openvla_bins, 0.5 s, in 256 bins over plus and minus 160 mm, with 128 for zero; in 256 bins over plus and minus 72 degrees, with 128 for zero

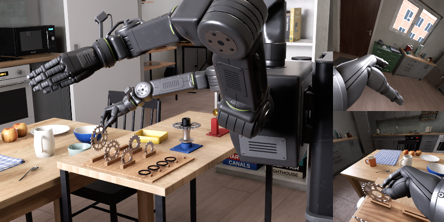R -233 58 1715, -38 85 -36, -82 -12 57, 0, tips 13 34 104, 23 42 105, 5 43 105, -8 34 48, -18 34 44. L -255 -78 978, -82 38 43, 37 -22 90, 81, tips 13 10 103, 18 -89 104, 3 -89 105, -11 -90 102, -24 -88 86. Base. Camera 567, -3 -97 -23

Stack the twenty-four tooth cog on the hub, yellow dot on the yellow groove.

180 95 137 100 158 129 0 128 128 128 128 128 128 128 128 128 128 128 128 128 129 127 128 128 128 128 128 128 255 128 128 128 128 128 128 128 128 128 128 128 128 128 128 128 128 128 128
